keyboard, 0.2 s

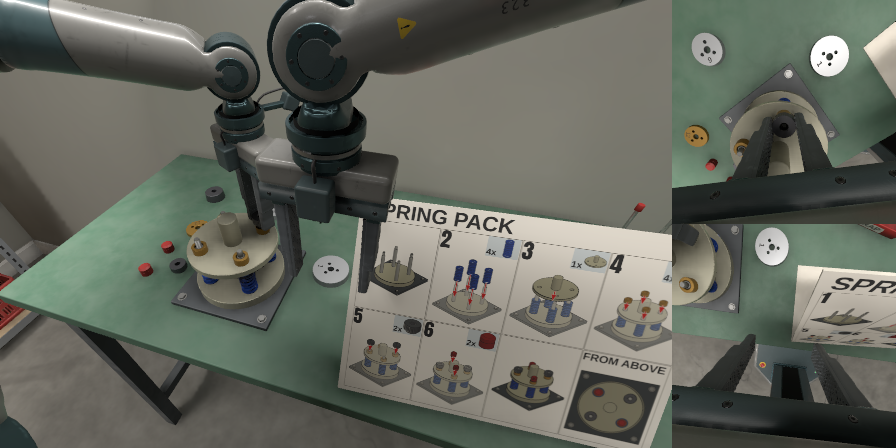R -8 316 266, 0 100 0, 96 0 -29, 80. L -139 383 453, 0 100 0, 71 0 -71, 31. Base. Head 17 41. Camera 523, 0 66 75, 100 0 0

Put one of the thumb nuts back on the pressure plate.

L> e23 x10
